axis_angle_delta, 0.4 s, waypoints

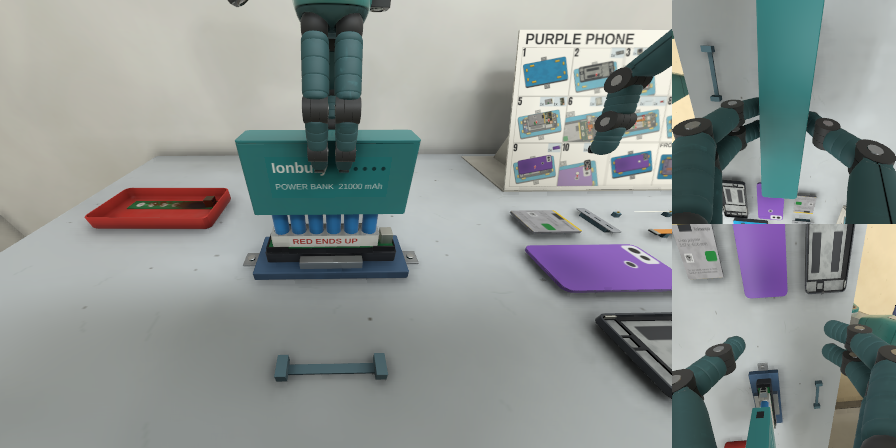R 367 -263 171, -6 1 -100, -100 -2 6, 69, tips 0 -44 145, 12 43 146, -12 43 146. L 414 4 159, -5 1 -100, 100 1 -5, 29, tips 0 23 145, 12 -23 146, -12 -23 146. Base. Head 0 38. Camera 191 0 237, 79 0 -62, 0 -100 0

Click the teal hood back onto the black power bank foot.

right position: 0.0 0.0 0.0; gripper: 7.0; thumb: 0.0 0.0 0.0; index: 0.0 0.0 0.0; middle: 0.0 0.1 0.0
left position: 0.0 0.0 -5.0; rotation: -0.95 -0.32 0.03 0.1; gripper: 1.5; thumb: 0.0 -3.1 -1.5; index: 0.0 2.6 -1.0; middle: 0.0 2.6 -1.0
base: 0.0 0.0 0.0
